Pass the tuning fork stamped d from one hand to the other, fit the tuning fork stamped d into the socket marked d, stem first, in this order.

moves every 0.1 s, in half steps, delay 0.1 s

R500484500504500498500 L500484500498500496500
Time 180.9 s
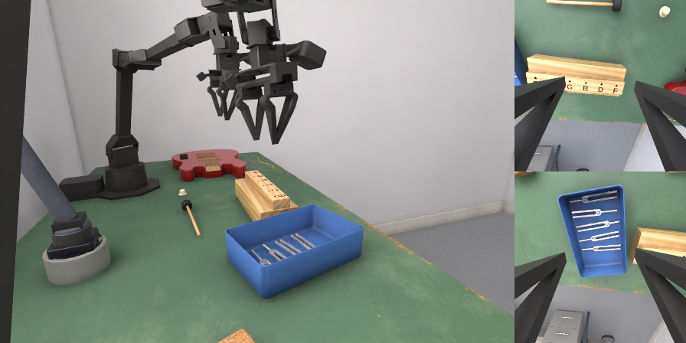C515 R500519366499600499463501593066 L476514426499600501464499593066

R501488494504492500500
R503496486506480503496
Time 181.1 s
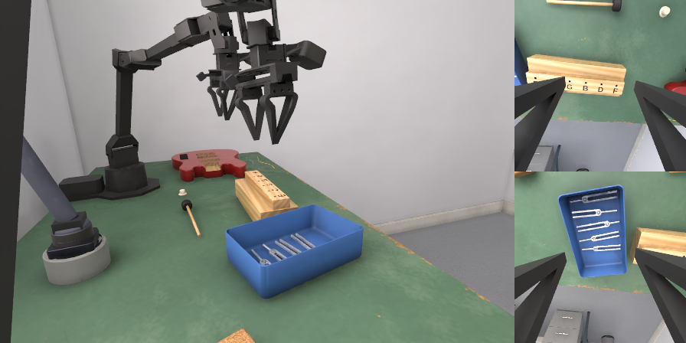C515 R500519366499600499463501593066 L476514426499600501464499593066

R505510474506462505500
R510520467505448507492
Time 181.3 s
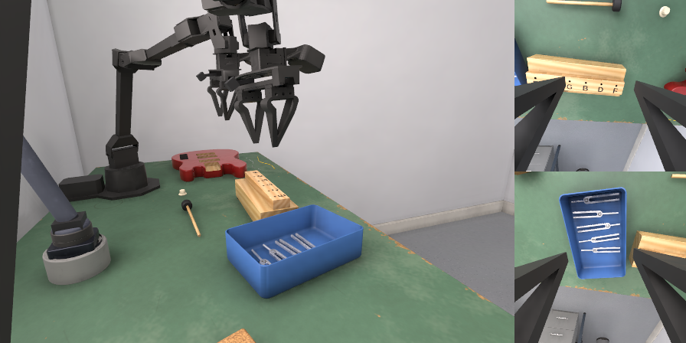C515 R500521366498600498457501590062 L476514426499600501464499593066

R510528461507434511500
R508538459507426513492
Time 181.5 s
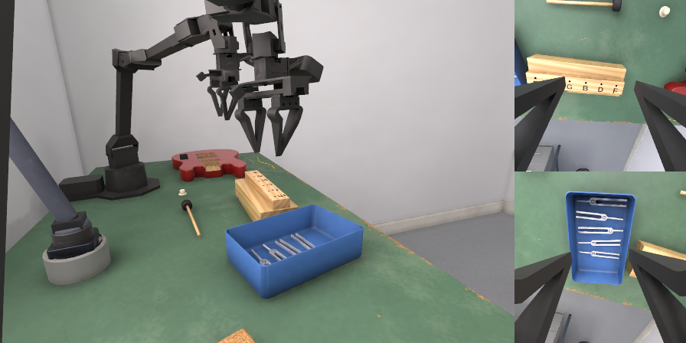C515 R501525363496600497442500582055 L476514426499600501464499593066

R507544458508420515500
R504546460508418515493
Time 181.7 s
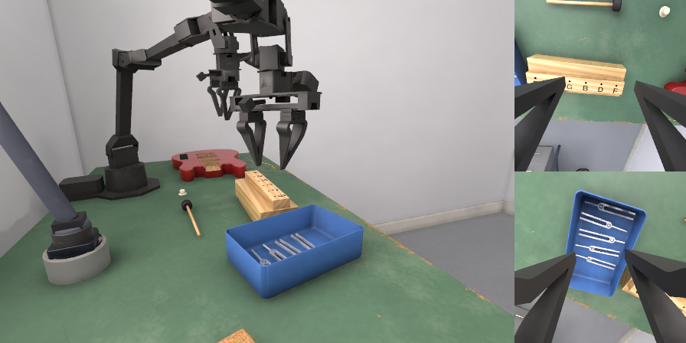C515 R502530360492600495425497566047 L476514426499600501464499593066

R502552466510418517500
R499562470508418521492
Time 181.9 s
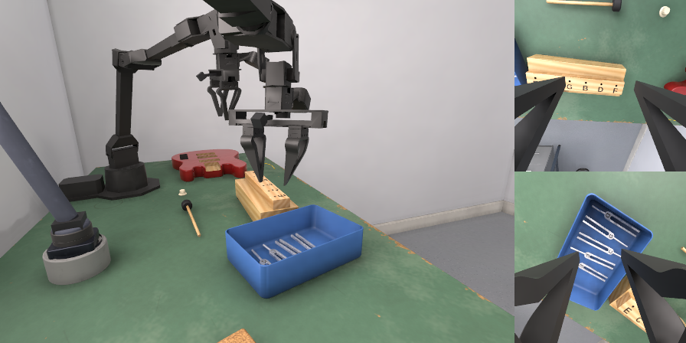C515 R502536357488599494412492546040 L476514426499600501464499593066

R497566474510418521500
R493566475512418523500
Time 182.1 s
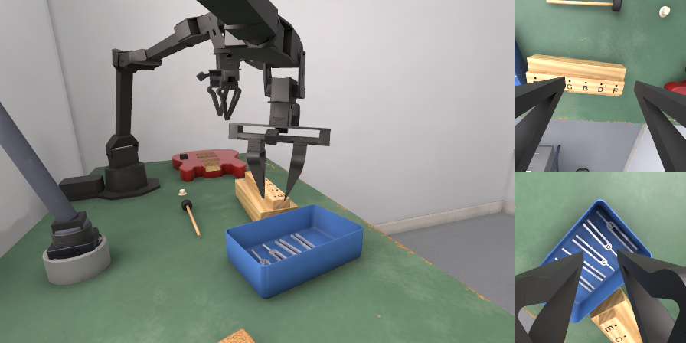C515 R502541354484598492404486523032 L476514426499600501464499593066

R490564481512422521500
R490554485512430521500
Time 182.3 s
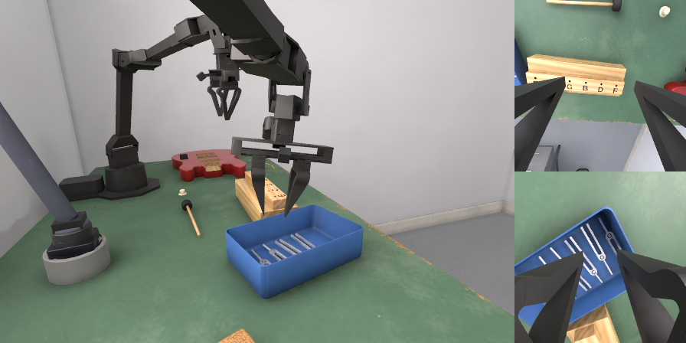C515 R501547352479597490402479498032 L476514426499600501464499593066

R489544489512440517500
R491536491510452515500
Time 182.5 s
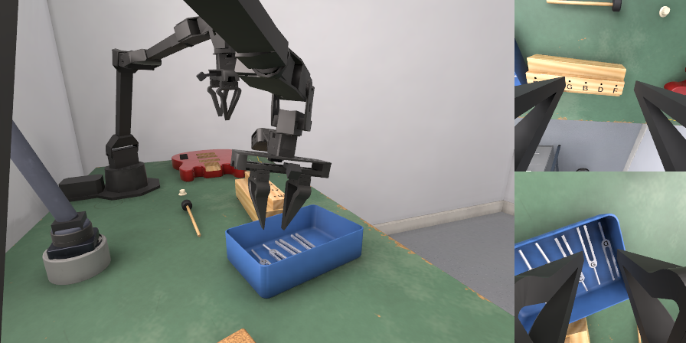C515 R500551351476596488406474477032 L476514426499600501464499593066

R494524495509466511500
R496516498507478507500
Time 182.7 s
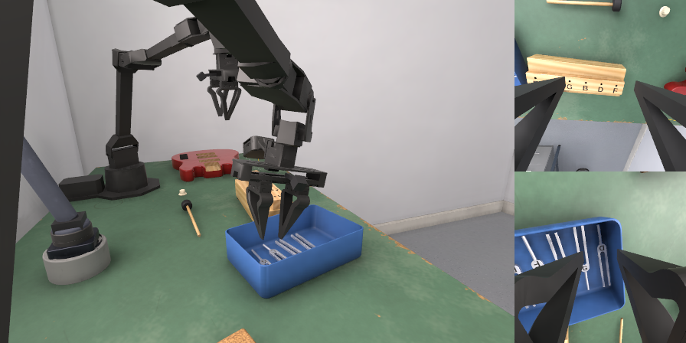C515 R500554350474596487412471463032 L476514426499600501464499593066

R498508500506488505500
hold
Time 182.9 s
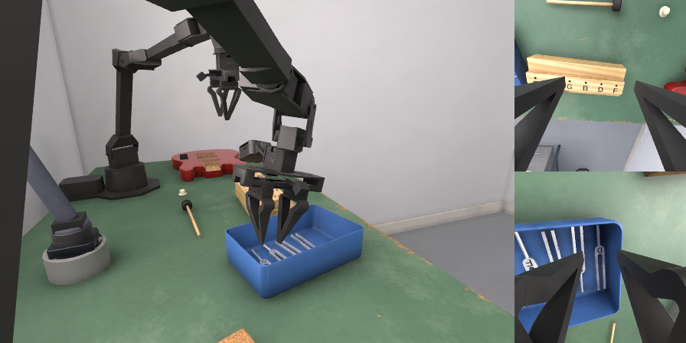C515 R499556350472595487415469457032 L476514426499600501464499593066

hold
hold
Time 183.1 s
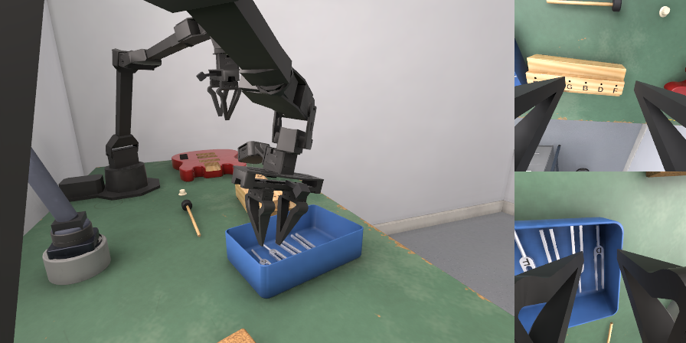C515 R499556350472595487416469456032 L476514426499600501464499593066

R498512504502502500483
R493526505504506500482
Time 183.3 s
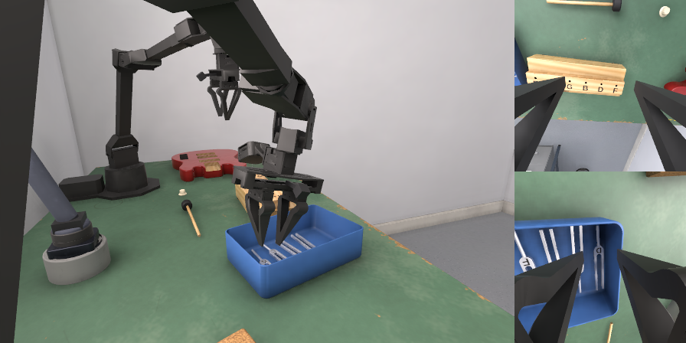C515 R499556350472595487416469456030 L476514426499600501464499593066

R488544503504508500500
R482554502506508501500
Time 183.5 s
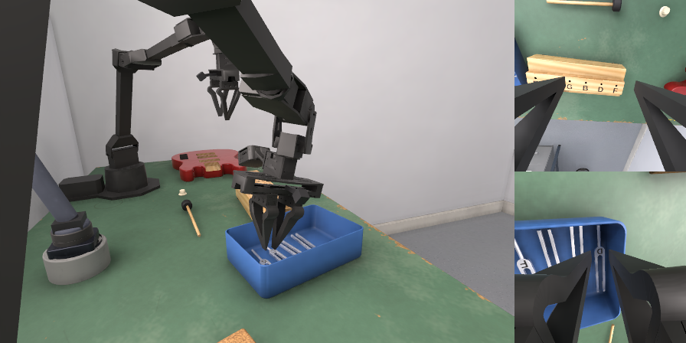C515 R499558350472595488415469457017 L476514426499600501464499593066

R480556500
R480552500
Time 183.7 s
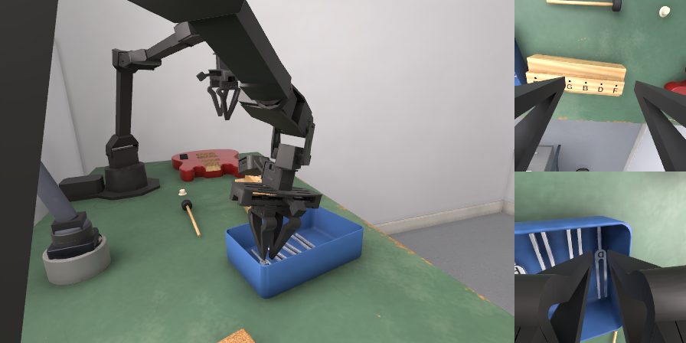C515 R498563350471595490414469459014 L476514426499600501464499593066

R484540500
R490528501
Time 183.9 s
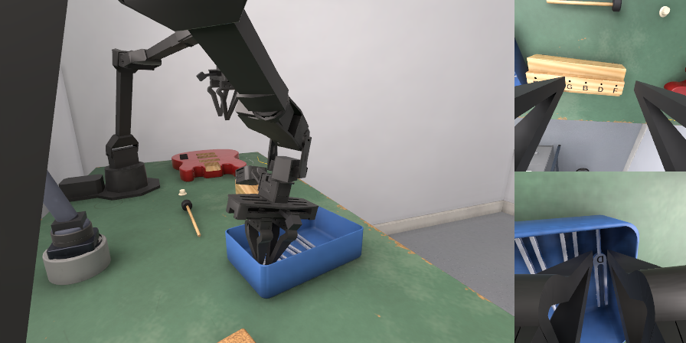C515 R496568349471595490414470459014 L476514426499600501464499593066

R494514501
hold
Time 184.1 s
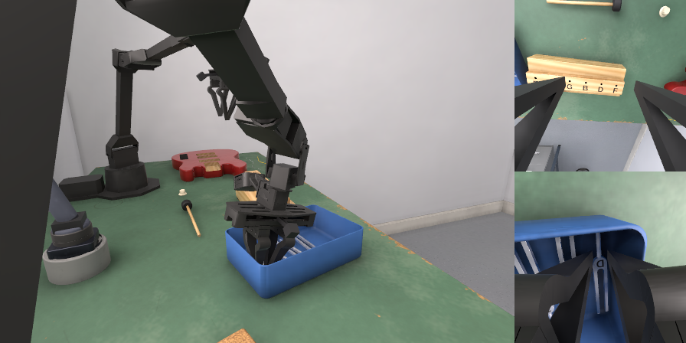C515 R496570349471595490414470459014 L476514426499600501464499593066

hold
hold
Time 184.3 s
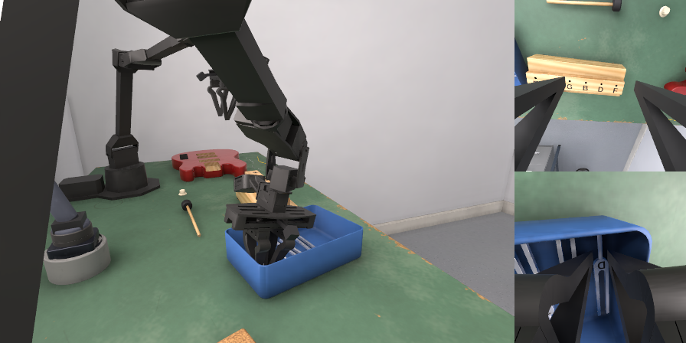C515 R496571349471595491414470459014 L476514426499600501464499593066

R498506504500502504500
R498512502497504506500
R498516502
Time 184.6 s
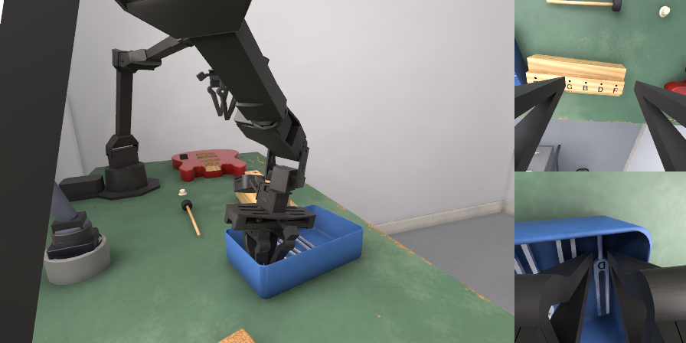C515 R496571349471595491414470459014 L476514426499600501464499593066

R498512504
hold
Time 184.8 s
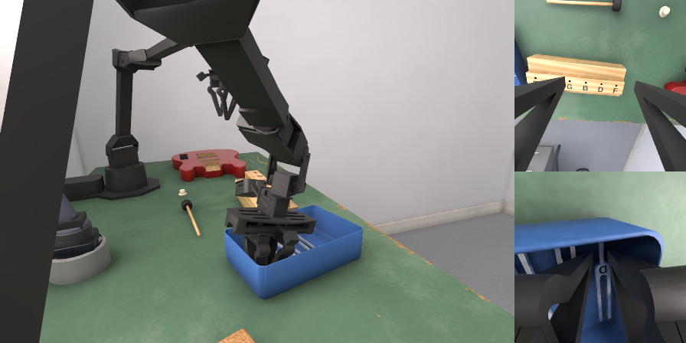C515 R495573349469594489414467461014 L476514426499600501464499593066

hold
R498506504500500500497
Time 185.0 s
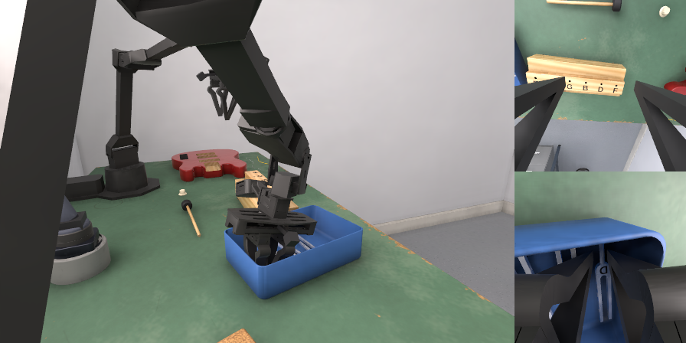C515 R495573349469594490414467461013 L476514426499600501464499593066

R498504504500500500487
hold
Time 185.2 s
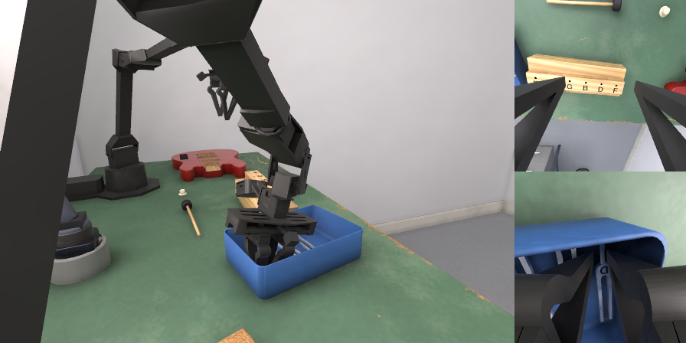C515 R495573349469594490414467461010 L476514426499600501464499593066

hold
hold
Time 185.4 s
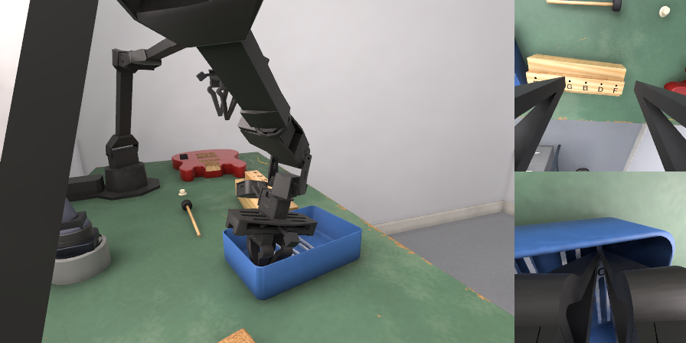C515 R495573349469594490414467462003 L476514426499600501464499593066

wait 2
R505470509504500498500 L502488500
R513436513506500497500 L506492499496500496500
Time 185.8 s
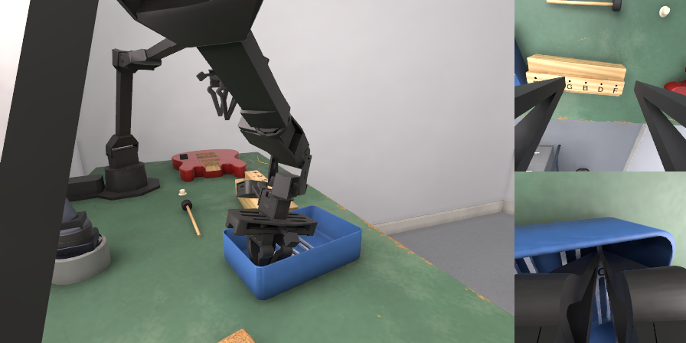C515 R495573349469594490414467462003 L476514426499600501464499593066

R516400518508500497500 L517490494493502493500
R520372524513502495500 L527488489487506491493
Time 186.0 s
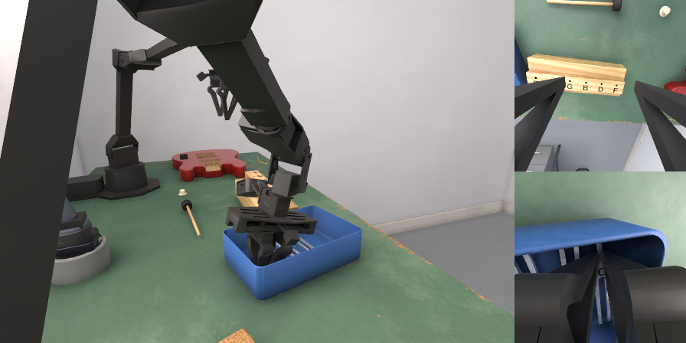C515 R495572349468594489414466462003 L476514426499600501464499593066

R522364535529510495500 L544484483479510486500
R523368547545518495500 L557480476472514481491
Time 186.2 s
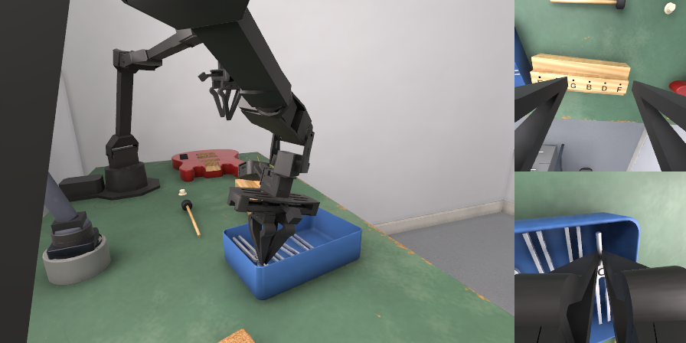C515 R497562350468594490414467462003 L478514425500600498466502594059

R523382565561524497500 L565482473466516478500
R523396583571526496500 L566484469462518476493
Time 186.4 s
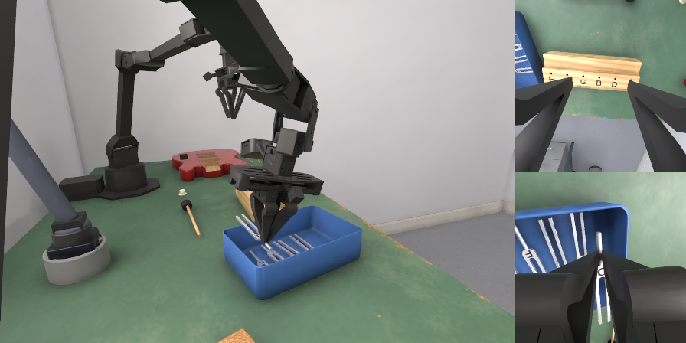C515 R498554353469595502412471463003 L483513423504599491471510595053

R523408601575526496500 L562476468459518471500
R524418615575524496500 L556468468455520469494
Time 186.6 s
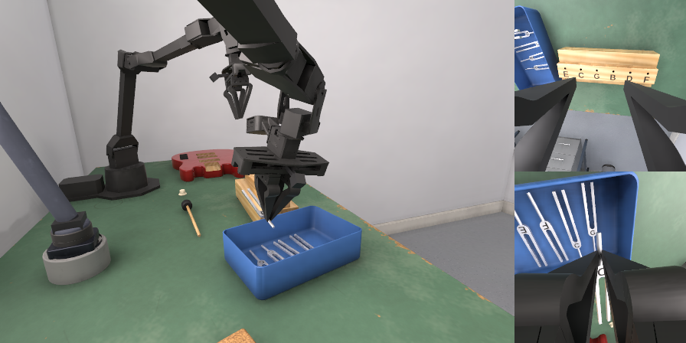C515 R500548360470593521409479465003 L488513421509598481477521595046

R523436625569520495500 L548472469455520469500
R520452629563518497500 L539474470455520469500
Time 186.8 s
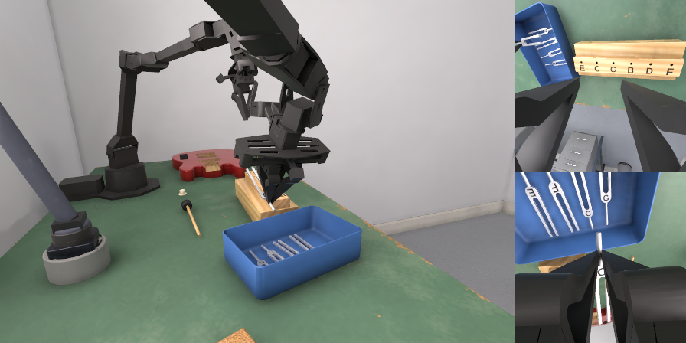C515 R501543369472587540407486467003 L492513418514594469485533593040

R518466627557514496500 L529474473457518471500
R515474620549512497500 L521474476461516474500
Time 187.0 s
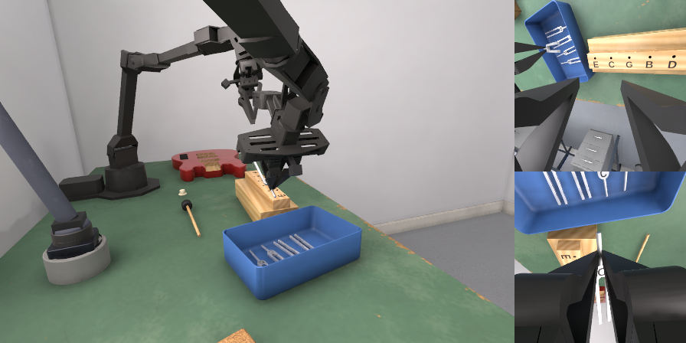C515 R503541376475582552406491468003 L495514416517590460491541591040

R513474602541510496500 L512476479466512476500
R513472584532508497500 L508474485474508479500
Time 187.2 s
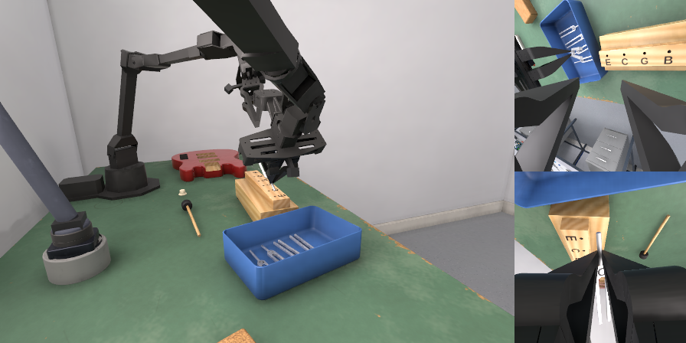C515 R504541387477573565404496471003 L498515413520583448500553585040

R509474563524506499500 L501472490480506484500
R507476545518504500500 L499468494485504486500
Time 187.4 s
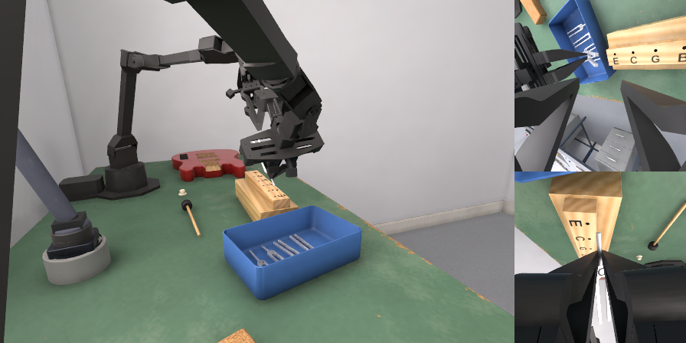C515 R505540393479568570404499472003 L499516412522579443504558582040

hold
R502478518
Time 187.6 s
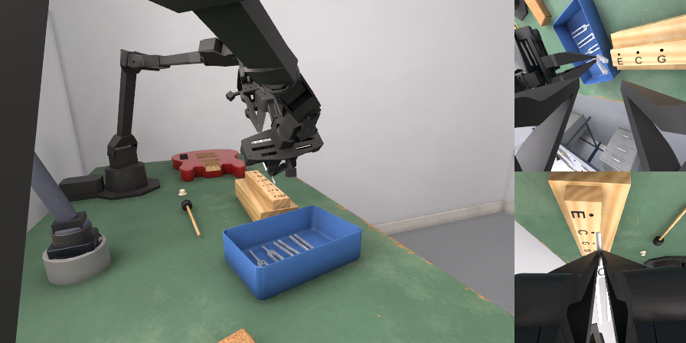C515 R505540396479566572404499473003 L499517411522577440506560580040

hold
hold
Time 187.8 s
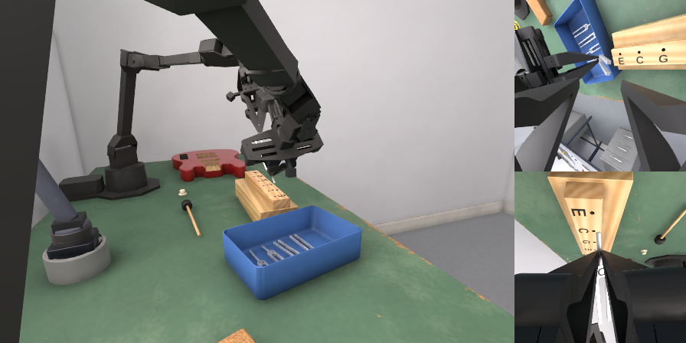C515 R505540396479565573404499473003 L499517411522577440507560579040

L494494495491496491500
L495524487487492489497
L501544472484490484500
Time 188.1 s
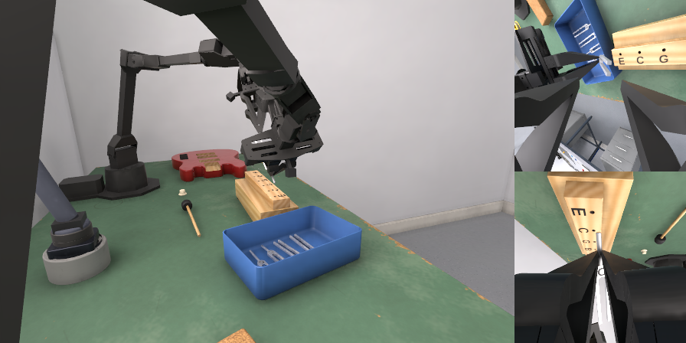C515 R505540396479565573404499473003 L499517411523576440506561579040

L505546458482488482487
L510536449
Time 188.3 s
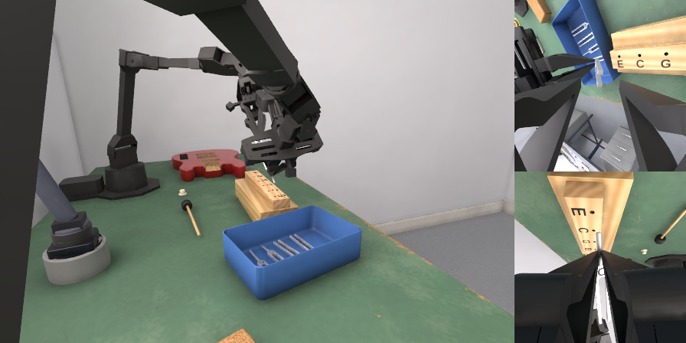C515 R505540396479565573404499473003 L500524410526574438505563577037

L512528449489494489492
L513524457
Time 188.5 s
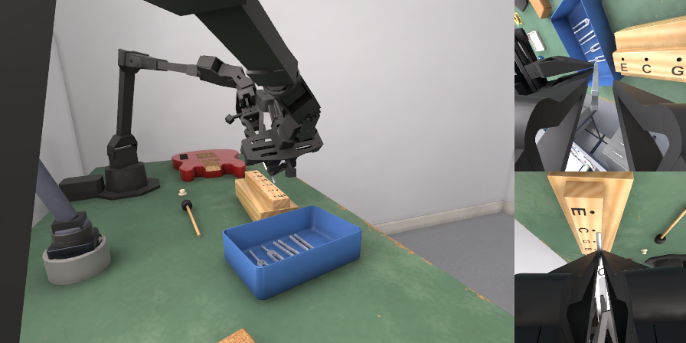C515 R505540396479565573404499473003 L500528406531570436506566575024

L511522469
L508510481498500498500
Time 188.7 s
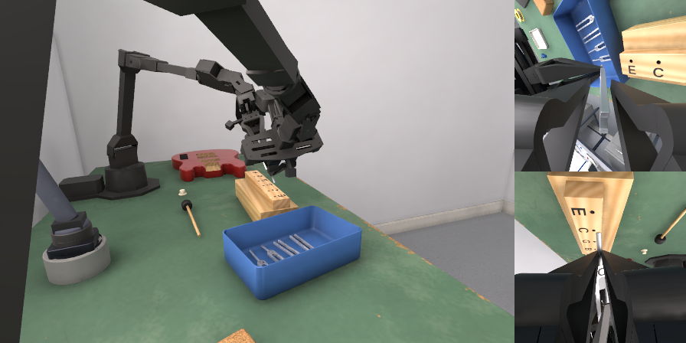C515 R505540396479565573404499473003 L501531403532569435507567574020

hold
hold
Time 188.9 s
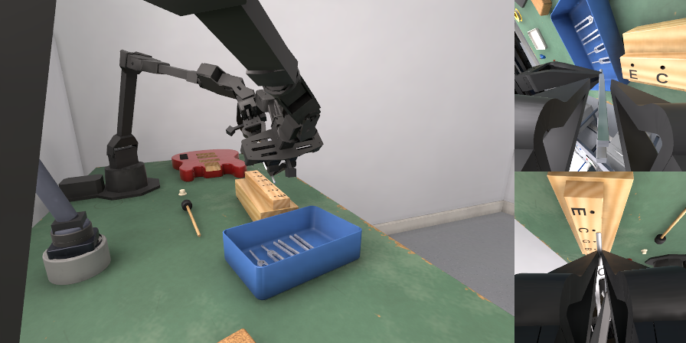C515 R505540396479565573404499473003 L501533401532569435506567574020

hold
L509476491
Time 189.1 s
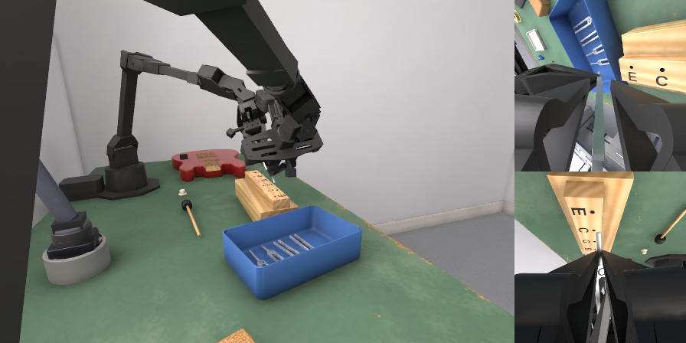C515 R505540396479565573404499473003 L501534401532569435506567574020

L511472487498500496480
hold
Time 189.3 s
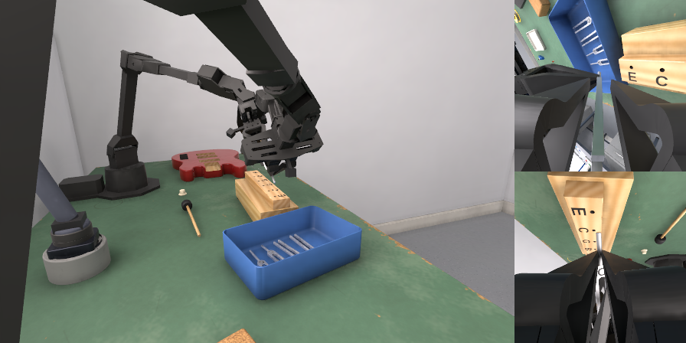C515 R505540396479565573404499473003 L502534401532569435506567574020

hold
L505478492
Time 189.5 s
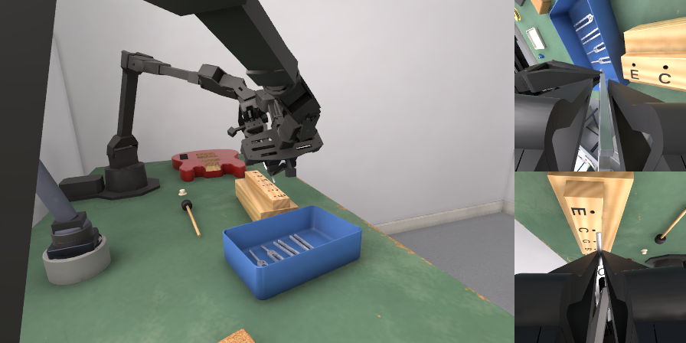C515 R505540396479565573404499473003 L502534400532569435505567574010

hold
hold
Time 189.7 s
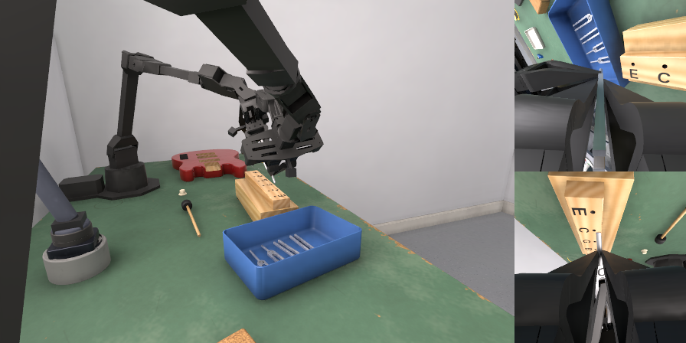C515 R505540396479565573404499473003 L503534400532570436505566575004

hold
hold
R501480510506500499510
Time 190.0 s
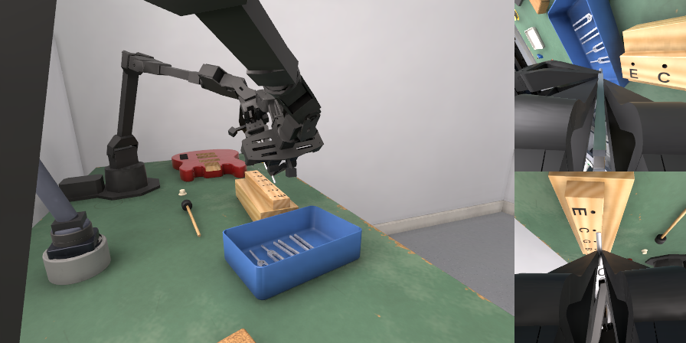C515 R505540396479565573404499473003 L503534400532570436505566575004

hold
hold
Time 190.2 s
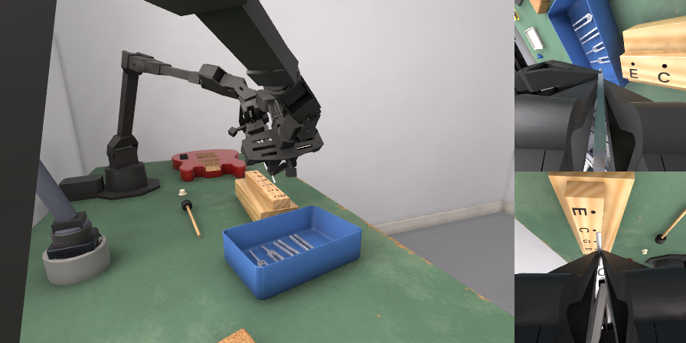C515 R505540396479565573404499473004 L503534400532570436505566575004

hold
R501480508
